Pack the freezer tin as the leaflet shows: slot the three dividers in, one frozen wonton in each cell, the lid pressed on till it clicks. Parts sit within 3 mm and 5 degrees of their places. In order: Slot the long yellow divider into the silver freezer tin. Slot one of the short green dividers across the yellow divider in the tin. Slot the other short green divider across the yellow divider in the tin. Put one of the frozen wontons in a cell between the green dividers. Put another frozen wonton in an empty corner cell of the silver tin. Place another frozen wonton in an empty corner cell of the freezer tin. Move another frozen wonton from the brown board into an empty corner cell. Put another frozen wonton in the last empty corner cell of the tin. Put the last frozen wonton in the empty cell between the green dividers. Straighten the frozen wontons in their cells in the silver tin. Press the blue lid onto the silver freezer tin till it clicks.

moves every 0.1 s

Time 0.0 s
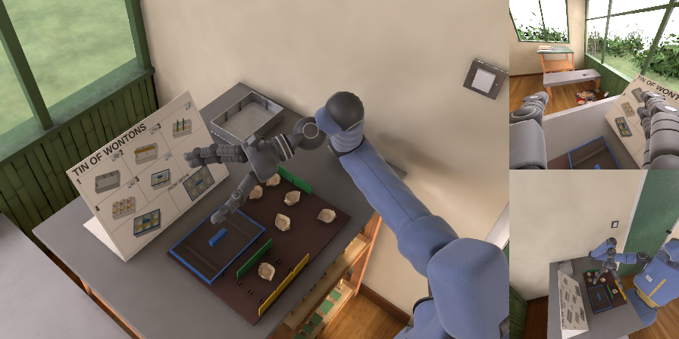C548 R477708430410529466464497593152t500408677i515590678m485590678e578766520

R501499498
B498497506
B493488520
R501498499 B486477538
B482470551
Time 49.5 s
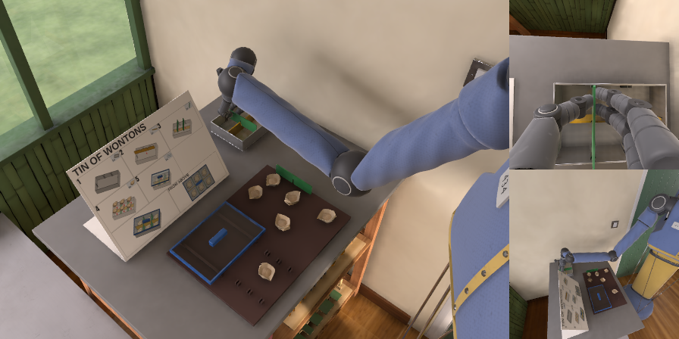C548 R486772565484596523570495572000t500489676i515509678m485510677e568728454

R501504498
R501503499
R501503499
R501503499
R501503499
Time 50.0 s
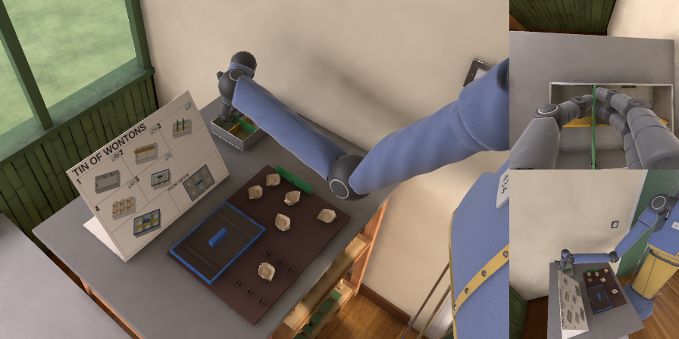C548 R486776565484596523569494572000t500489676i515509678m485510677e566729451

R501503499
R501503499
R501502499
R501501499
R501499499
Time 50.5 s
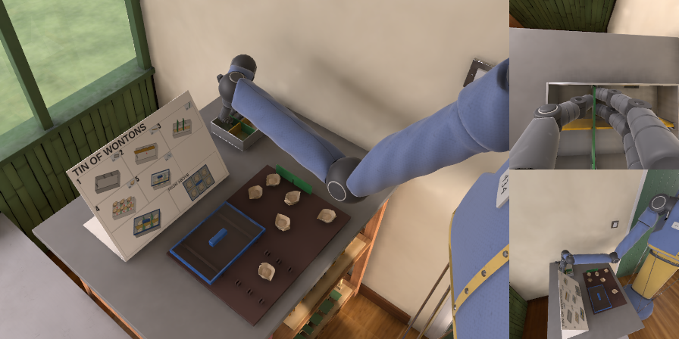C548 R486778565484596524569494572000t500489676i515509678m485510677e565729449

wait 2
R501498499t500511495i500491496m500492497
Rt500503499i500498499m500498499
R501497499t500499500i500501500m500501500
Rt500498500i500502500m500502500
R501497499t500497500i500503500m500503500
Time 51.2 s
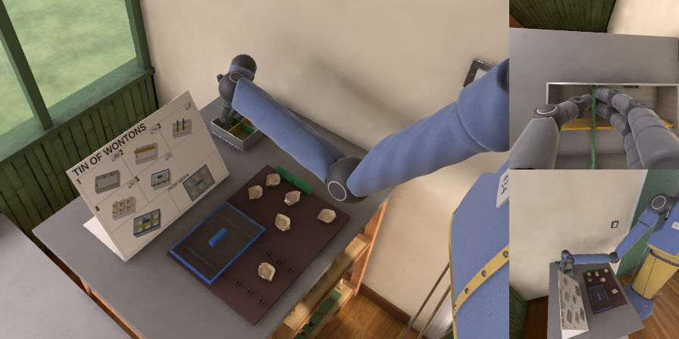C548 R486778565484596524569494572002t500487676i515511678m485512678e565729449

Rt500495500i500506500m500505500
Rt500495500
hold
R501496499t500496500i500504500m500504500
R501491499t500495500i500505500m500505500
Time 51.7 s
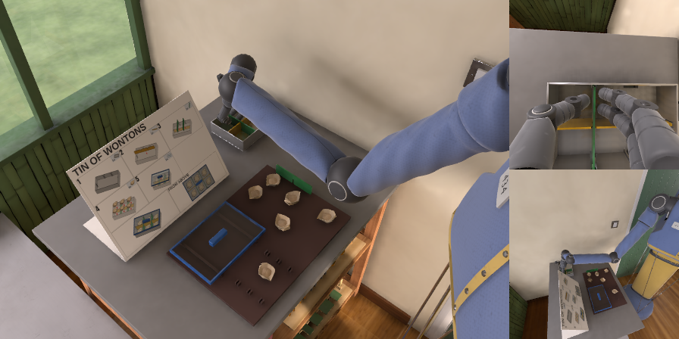C548 R486777565484596524570494572015t500480676i515518678m485518678e565729449

R501483499
R503469497501497500500i500503500
R507460492502491499500
R517465480504477495500
R525476468506464492500
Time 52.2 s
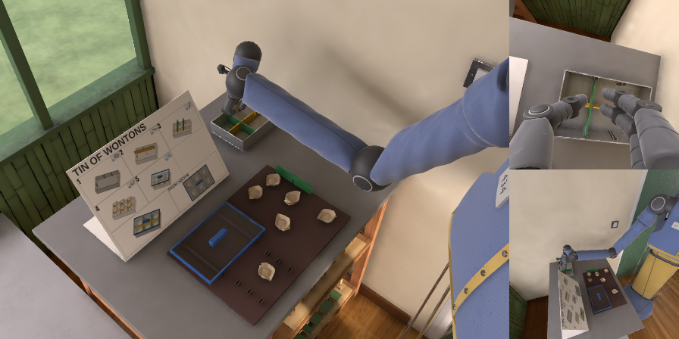C548 R490763561483595525556488582021t500477676i515521678m485521678e582731461

R529486462507457491500
R530492461507455491500e540520478
R530496461507454490500
R530497461507454489500
R530497461507454489500
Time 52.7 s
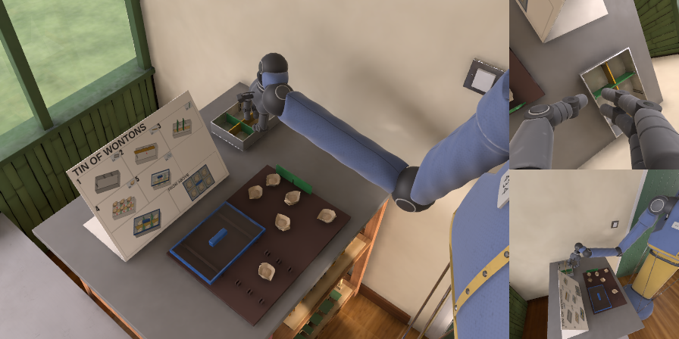C548 R507759538481595523464471589021t500477676i515521678m485521678e609741452

R530497462506454489500
R530497462505454488500
R530497462504454488500e521509472
R530498461502454489500e515508471
R530498462501454489500
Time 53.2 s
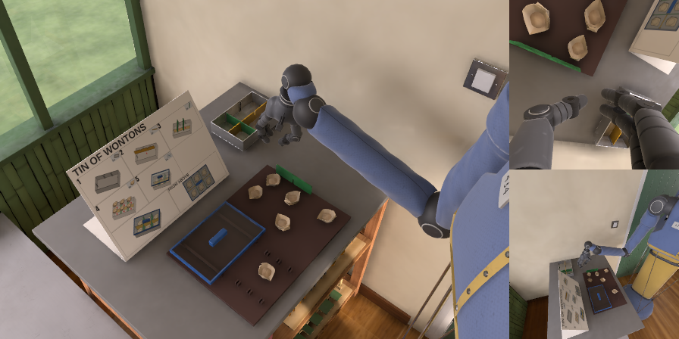C548 R523758517484597515405480525021t500477676i515521678m485521678e624747435

R529498462500454490500
R529498463500454491500
R528498463502456493500
R527498465504459496500e514504460
R523499471504465498500e513503464
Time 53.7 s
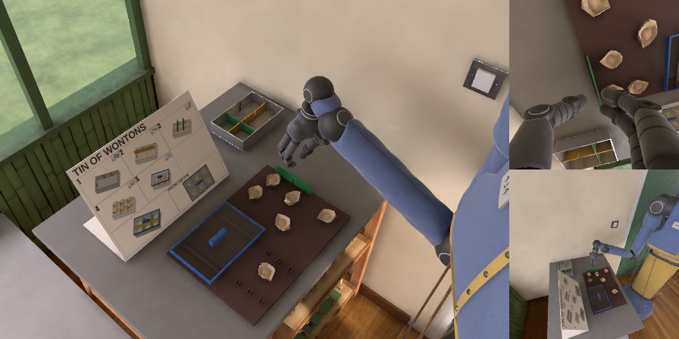C548 R537757497486599509416493446021t500477676i515521678m485521678e630751414

R518499477503472498500e509502471
R512499484502482498500e505501482
R507499490501489499500
R504499495501495499500
hold
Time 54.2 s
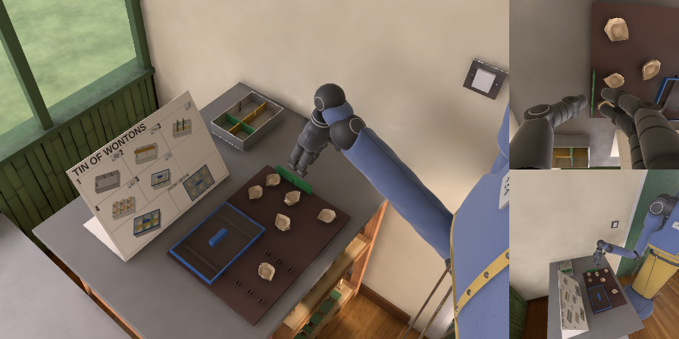C548 R542758491486599509433497426021t500477676i515521678m485521678e634751404

R501498499500500500500
hold
hold
hold
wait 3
R500500499
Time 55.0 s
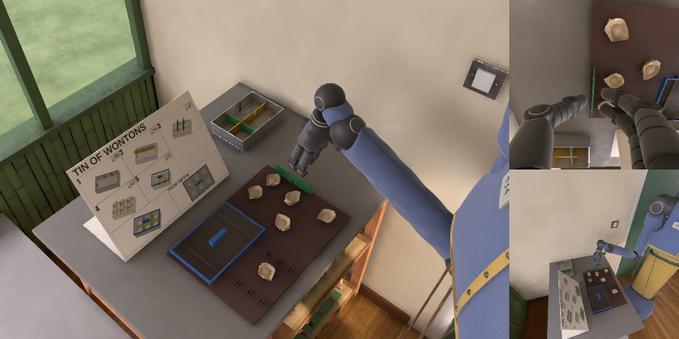C548 R542757491486599508433497426021t500477676i515521678m485521678e634751404

hold
hold
hold
Re501500503
Re506499510
Re510498515
